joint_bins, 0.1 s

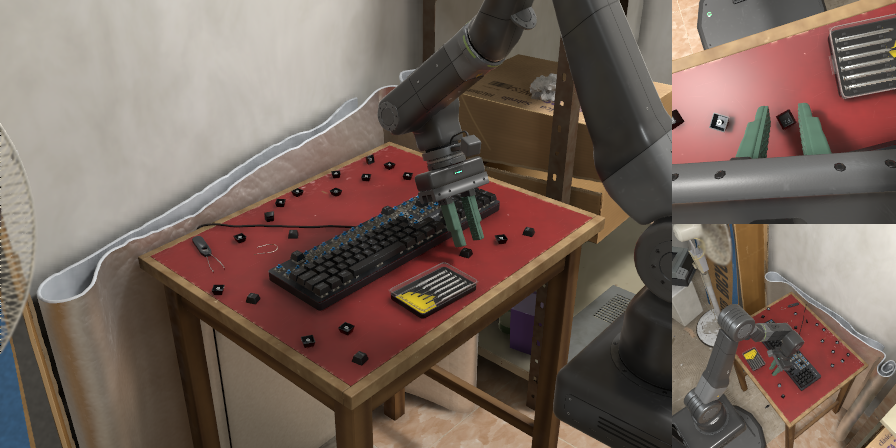R joints -3 40 93 8 74 12, 423 -12 37, -46 11 -88, 23 97 0, 27. Torso joints 323. Base. Camera -246 918 710, 63 -60 -49, -71 -71 -5

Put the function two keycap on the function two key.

134 127 129 138 125 142 63 128 128 128 128
